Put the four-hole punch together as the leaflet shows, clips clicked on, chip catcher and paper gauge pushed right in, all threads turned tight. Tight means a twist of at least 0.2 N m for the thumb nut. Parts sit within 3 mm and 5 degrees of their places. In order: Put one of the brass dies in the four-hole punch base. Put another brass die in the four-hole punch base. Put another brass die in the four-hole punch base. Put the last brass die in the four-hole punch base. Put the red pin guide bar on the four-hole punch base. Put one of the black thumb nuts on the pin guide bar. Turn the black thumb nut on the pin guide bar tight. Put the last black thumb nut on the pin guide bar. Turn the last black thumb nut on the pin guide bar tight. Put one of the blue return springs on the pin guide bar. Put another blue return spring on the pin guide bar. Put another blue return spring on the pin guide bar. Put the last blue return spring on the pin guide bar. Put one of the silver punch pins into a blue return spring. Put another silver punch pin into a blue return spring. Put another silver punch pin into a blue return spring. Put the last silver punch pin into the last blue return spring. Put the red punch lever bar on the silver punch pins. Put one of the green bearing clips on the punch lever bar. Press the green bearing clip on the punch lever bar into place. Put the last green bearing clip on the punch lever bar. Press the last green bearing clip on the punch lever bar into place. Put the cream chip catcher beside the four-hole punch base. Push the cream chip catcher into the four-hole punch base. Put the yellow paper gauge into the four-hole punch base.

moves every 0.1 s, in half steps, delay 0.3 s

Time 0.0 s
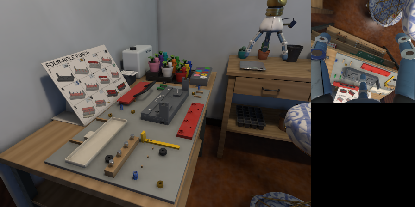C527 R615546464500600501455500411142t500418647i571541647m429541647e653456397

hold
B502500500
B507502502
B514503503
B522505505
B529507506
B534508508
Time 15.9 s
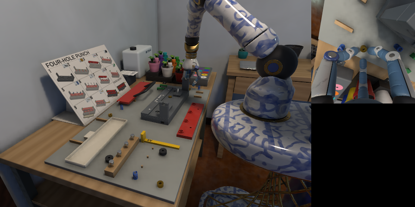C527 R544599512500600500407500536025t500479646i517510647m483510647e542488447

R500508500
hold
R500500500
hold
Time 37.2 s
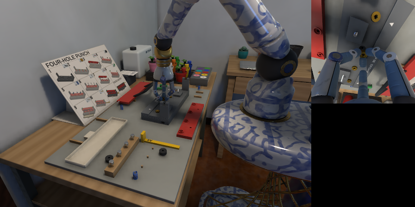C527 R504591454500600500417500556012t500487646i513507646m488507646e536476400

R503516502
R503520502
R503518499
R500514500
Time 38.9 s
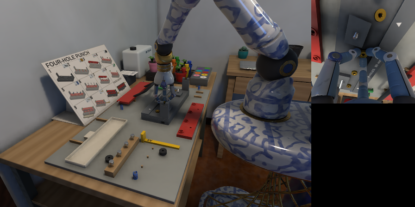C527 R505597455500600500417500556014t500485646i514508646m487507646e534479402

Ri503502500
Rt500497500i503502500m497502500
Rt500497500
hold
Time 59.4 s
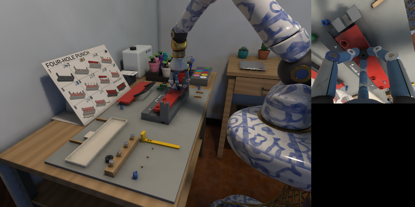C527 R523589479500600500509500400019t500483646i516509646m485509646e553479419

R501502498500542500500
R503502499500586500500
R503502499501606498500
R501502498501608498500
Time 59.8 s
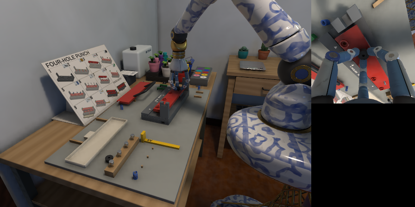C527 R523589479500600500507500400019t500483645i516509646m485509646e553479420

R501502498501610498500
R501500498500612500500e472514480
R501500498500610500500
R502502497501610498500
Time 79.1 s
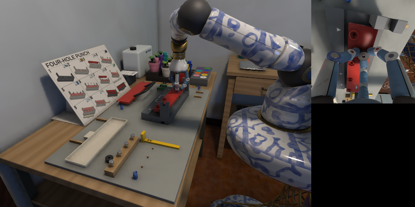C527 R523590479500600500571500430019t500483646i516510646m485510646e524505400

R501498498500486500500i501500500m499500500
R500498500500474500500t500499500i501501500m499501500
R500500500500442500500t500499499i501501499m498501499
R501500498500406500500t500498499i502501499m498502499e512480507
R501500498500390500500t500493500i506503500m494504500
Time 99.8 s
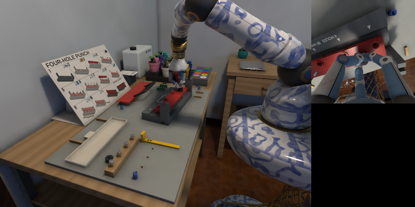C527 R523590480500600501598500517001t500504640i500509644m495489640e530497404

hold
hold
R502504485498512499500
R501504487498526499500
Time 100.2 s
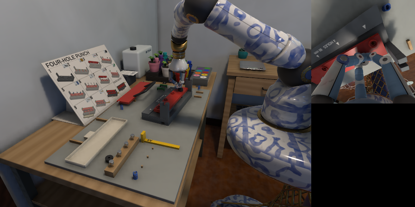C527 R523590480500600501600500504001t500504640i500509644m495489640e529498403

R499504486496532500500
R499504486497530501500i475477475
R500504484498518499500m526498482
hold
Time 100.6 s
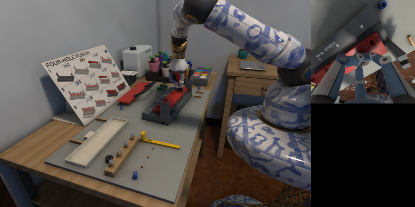C527 R523590480500600501600500492001t500504640i501509645m495489640e529498403

R497504485
hold
R497504485497502501500
R497504485497512501500t500513490
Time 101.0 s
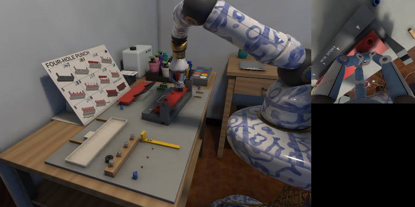C527 R524590480501600501598500481000t500504640i502509645m495489640e528499403

R499504486496524500500
R499504486496530500500e491514492
R497504485498528499500
R497506485498518499500i473477473
hold
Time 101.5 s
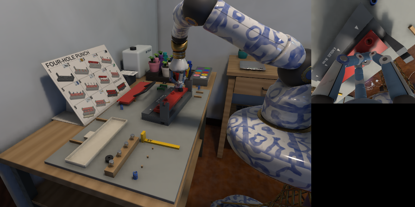C527 R524590480500600501595500469000t500504641i502508646m495489640e527501402

hold
hold
R496504486497512501500
R496506486497526501500
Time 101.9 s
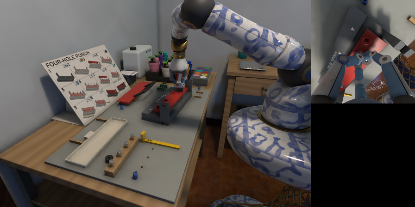C527 R524590480501600501591500459000t500503641i503508646m495488640e526502402

R496506486497530501500
R496506486497528501500
R497506485497518501500m527499481
Rt500511492i475481478m523501486
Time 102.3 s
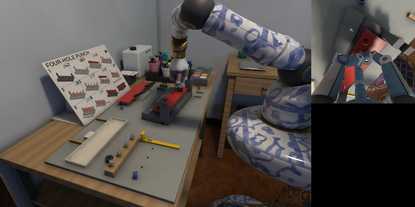C527 R524590480500600501587500451000t500503641i503508646m495488640e526502402

Rt500508495i479483483m519504491
R494506485497500498500t500504497i483486487m515506494
Rt500501500i488489492m511509498
Rt500497502i493493496m506512501
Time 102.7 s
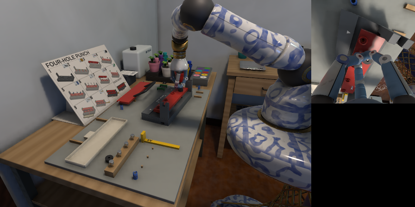C527 R524590480500600501580501440000t500503641i504507646m495488641e526503401

R495506488497502501500i494494496m506512501
R497506489497512501500
R499506490497524501500
R499504490498528499500
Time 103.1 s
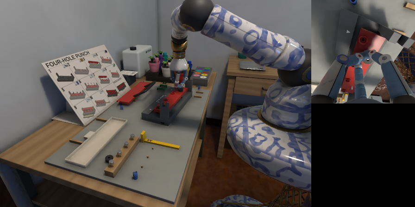C527 R524590480501600501580500440000t500502642i505505646m494489642e526503401

R499504490498528499500
R499506490498518499500
hold
hold
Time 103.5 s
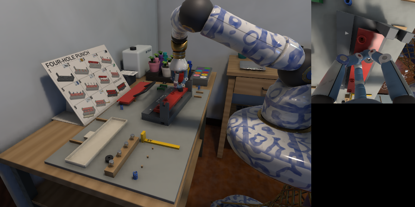C527 R524590480501600501570500429000t500501643i506504646m493489642e525504401

R499504490499512502500
R499504490499524502500
R499504490498530499500e492514493
R499506490498528499500e491516495
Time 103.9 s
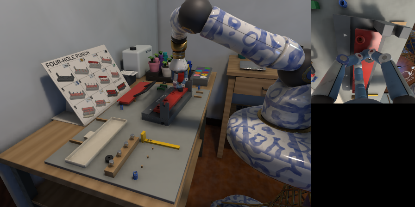C527 R524590480501600500564500423000t500501643i506503646m493489642e525504401

R500506491498518499500
hold
Rm508511500
R499504493t500499500i490498496m509510499
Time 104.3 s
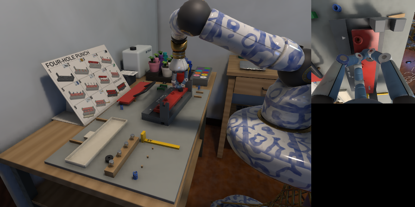C527 R523590480500600501548500412000t500501643i507501646m493489642e524506400

Rt500501499i489497495m510510498
Rm509508498
Rt500494501i495501497m504510500
Rt500482503i507508500m493517503
Rt500474504i515512501m485522505
R503504495i516513502m486521504
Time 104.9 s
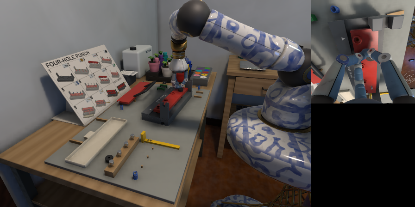C527 R523590480501600501545500411000t500501643i507500646m493488642e524507400

Ri516514503m491514502
Rt500495500i516516504
Ri516518505
R504504498500494500500i511516503m500501500
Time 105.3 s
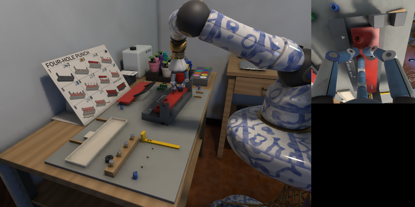C527 R523590479500600500546500411021t500479646i514500643m481506646e523507400

R503502499500458500500i500506501
R502500501497420501500i494497500
R500500500497400501500i492494500e515476511
R500500500500396500500
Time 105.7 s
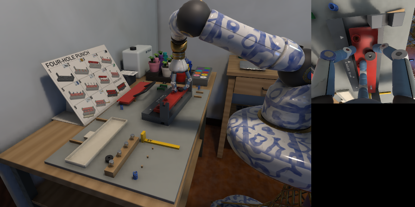C527 R523590479500600500550500413043t500474646i531518647m477513647e524506400

R499500497500396500500
R501498498499396502500e517474510
R502498501499396502500
R503500502500396500500
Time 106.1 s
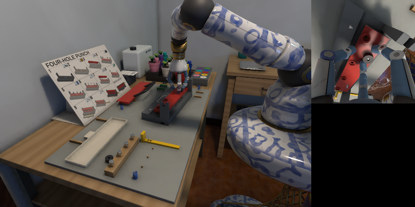C527 R523590478501600500594499467038t500474646i524514647m476512647e527500402

R503500502500396500500
R504500505500396500500m508505498e519476515
R504498505499394502500m510508498
R500500504499402502500m512507498
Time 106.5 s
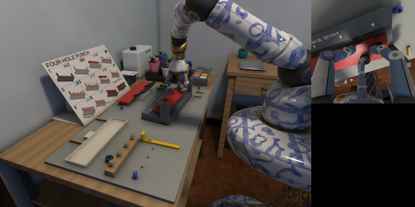C527 R523590478500600500595500532039t500474646i523513647m471509647e530496404

R499500502500438500500m510504498
R500500500500474500500m507501499
Rm499498500
R500500500m496497501
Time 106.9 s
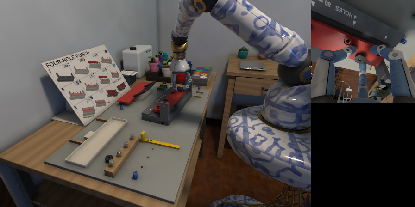C527 R523590478500600500543500590037t500474646i523513647m479516646e536490407

Rt500502500i497498499m498496501
Rt500504500i495497499m501496501
Rt500504500m498499500
Rt500504500i496498500
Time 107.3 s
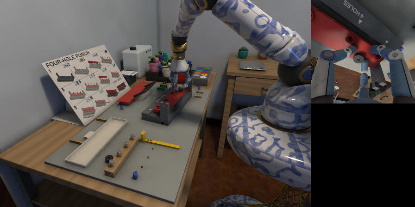C527 R524590478500600500539500592035t500474646i523513647m480514646e536490408

Rt500504500i496498500m498500500
Rt500504500i496498500
Rt500504500i496498500
Rt500504500i496498500
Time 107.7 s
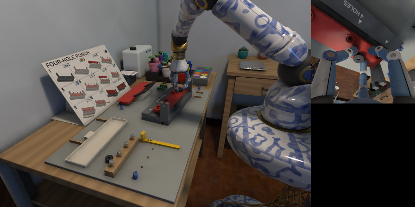C527 R524590478500600500539500592030t500478646i518511646m479514646e536490408

Rt500504500i496498500
Rt500499500i496497500
Ri496497500
Ri496497500
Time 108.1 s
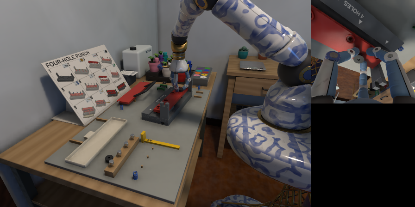C527 R523590478500600500539500592024t500482647i514508646m477514647e536490408

Ri496498500
Ri495498500
Ri495498500
Rt500505498i494497496m507495497
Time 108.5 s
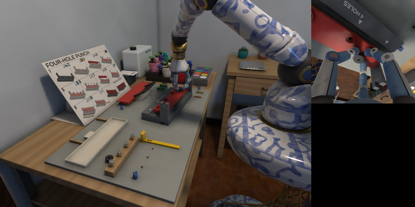C527 R523590478500600500539500592021t500481647i509505647m477514647e536490408

Rt500513494i486491489m517489492
Ri488493490
R500498500500502500500t500513494i486492489m517489491
R501496498500516500500t500514493i484491487m519487489
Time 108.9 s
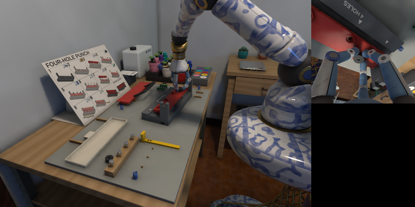C527 R523590478500600500539500592017t500482646i504503646m478513647e536490408

R501496498500530500500t500515492i482490485m521486487
R501496498500538500500t500516490i480488482m524484484
R500496496500538500500t500517489i477488479m524481482e488512489
R500496496500538500500t500517489i477488478m522479483
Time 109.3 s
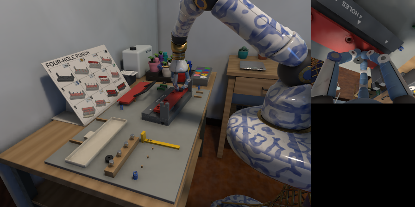C527 R523591479500600500546500589008t500488644i501501643m483513645e535490407

R503496495501536498500t500516490i478487480m513486489
R504498493500524500500
R504498493498510499500t500493505i509505506m488501508
Rt500496504m490498507
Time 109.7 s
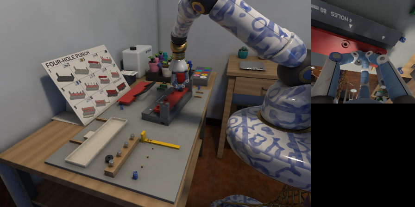C527 R523591479500600500568500574000t500492642i498499641m496509639e533493406

Rt500499503
R503502495500502500500t500504500i505503502m492495505
R503502495500512500500t500505500m493495505
R501502494500514500500t500505500
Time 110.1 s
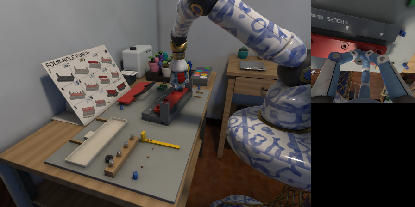C527 R523590479500600500573500568002t500487646i502500644m497511641e533493406

R500504496t500505500m494494504
Rt500505500m495494504
R500500500500500500500t500500499m495493503
Rt500499499m496493503
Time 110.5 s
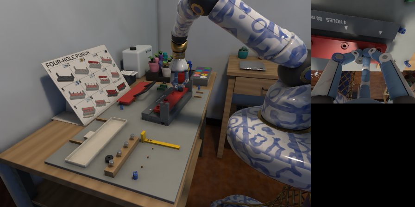C527 R523590479500600501577499564003t500491647i509503647m499510643e533493405

Rt500505498i493499497m497493500
Rt500516492i481492488m510486490
Rt500524485i471486477m520480479
R500502496500502500500t500525482i467483472m524478475
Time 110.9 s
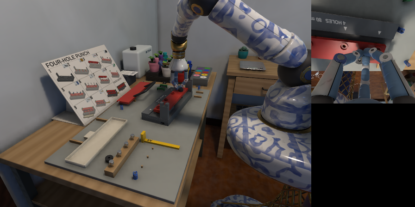C527 R523589479500600501577499564002t500492647i510503647m498509645e533493405

R499500497500514500500
R499500497500526500500m521480478
R501500498500530500500t500523484
R501500498500528500500
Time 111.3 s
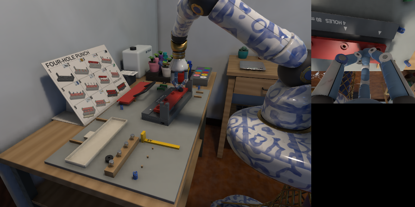C527 R523590479500600501577499563000t500497645i509501646m501508643e533493405

R501500498500518500500i467486473
hold
hold
Rt500522485i468486474m520483480
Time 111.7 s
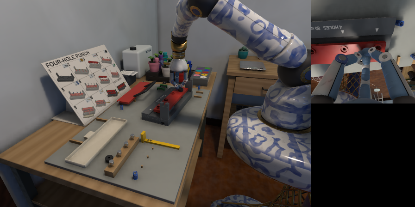C527 R523590479500600501588499547000t500497645i509501646m503508642e532494404

Rt500511491i479492484m510490489
Rt500490499i499503496m491501500
Rt500478501i512511500m478509504
Rt500479502i513512501m478509505
R501500498m477509507
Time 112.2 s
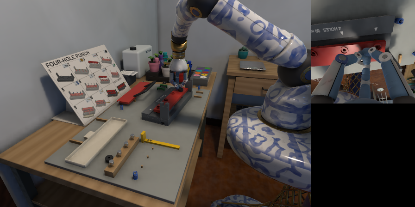C527 R523590479500600501590499544000t500497645i509501646m503508642e531494404

Rm475508507
Rm472507508
R504500493498494499500m470507508
R504500493498468499500m467507508
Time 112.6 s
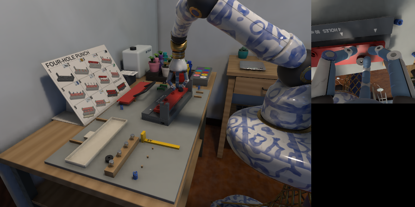C527 R523590480500600501589499545025t500475646i520511646m497513640e531494404

R505500491498442499500m464507508
R507502492498432499500m463506507e512484507
R504504493497436501500m467504505e512488507
R500500500500460500500m498495500
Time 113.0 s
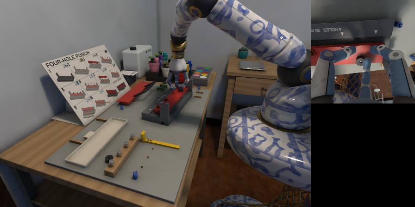C527 R523589480500600501585499553030t500474646i523513646m492516641e532494405

R500498500500486500500m515493498
R500498500m519493498
Rm514496498
hold
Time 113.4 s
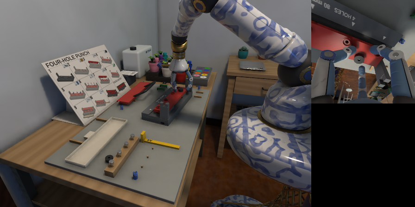C527 R523590479501600501555499584049t500474646i523513646m459519649e535491406

Rm502500499
Rt500504500i496498500
hold
Rt500504500
Rt500504500i496498500m501500500
